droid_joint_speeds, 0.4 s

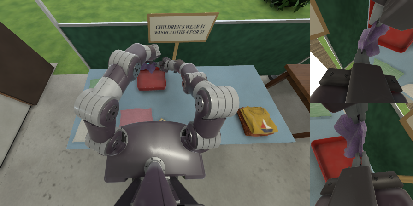R joints -3 27 85 15 84 33 -150, 637 -42 200, 61 57 -55, 78 -30 55, 8. L joints -25 28 47 51 -53 35 -32, 633 36 268, 62 22 -75, -78 18 -59, 3. Torso joints 749. Base. Camera 2 -3 843, 42 -1 -91, -3 -100 0

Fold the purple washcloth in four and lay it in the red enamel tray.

[0.03, 0.08, -0.01, 0.03, 0.34, 0.19, -0.20, 0.93, -0.08, 0.04, -0.06, -0.04, -0.05, 0.21, -0.03, 1.00, 0.003, 0.000, 0.000, 0.000]
